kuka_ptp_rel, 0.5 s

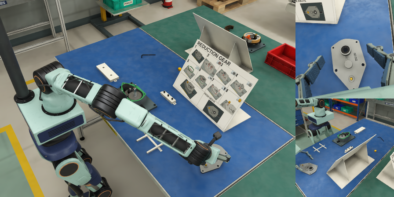R joints 79 73 31 61 20 50 77, 498 -503 54, 66 25 -71, 36 -93 1, 122. Torso joints 426. Base. Camera -167 -972 1057, 42 61 -67, 82 -58 -1

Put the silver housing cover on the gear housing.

PTP_REL {A1 0.02, A2 0.54, A3 -0.07, A4 0.03, A5 0.16, A6 -0.60, A7 -0.13}
GRIP(115.7)
